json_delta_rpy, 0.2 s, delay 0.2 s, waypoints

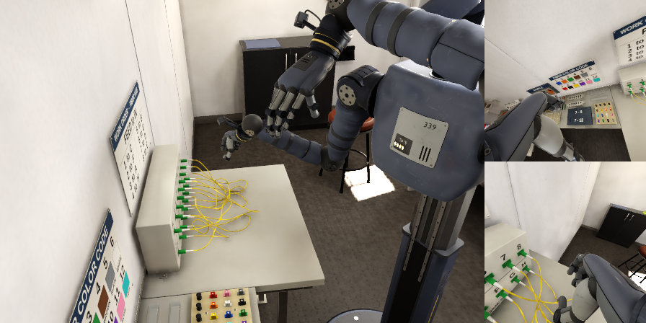R 308 -641 1076, 41 -17 -90, -37 -93 0, 28, tips 16 17 107, 16 77 108, 6 44 74, -10 40 66, -21 39 59. L 433 -86 1471, 0 0 -100, -100 0 0, 96, tips 15 12 123, 21 -106 124, 4 -106 125, -13 -107 122, -28 -104 102. Base. Camera 863 419 1787, -44 -73 -53, -84 54 -5

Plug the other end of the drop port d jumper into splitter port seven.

{"right": {"position": {"x": -44.7, "y": 22.6, "z": 16.3}, "rotation": {"roll": -0.1, "pitch": -0.1, "yaw": 4.3}, "thumb": {"thumb_x": -0.2, "thumb_y": -0.4, "thumb_z": -0.1}, "index": {"index_x": -0.2, "index_y": -0.6, "index_z": -0.4}, "middle": {"middle_x": -0.3, "middle_y": 0.4, "middle_z": -0.5}, "ring": {"ring_x": 0.0, "ring_y": 0.1, "ring_z": 0.0}, "little": {"little_x": 0.2, "little_y": -0.1, "little_z": 0.0}}, "left": {"position": {"x": 0.2, "y": 0.1, "z": 0.0}}}
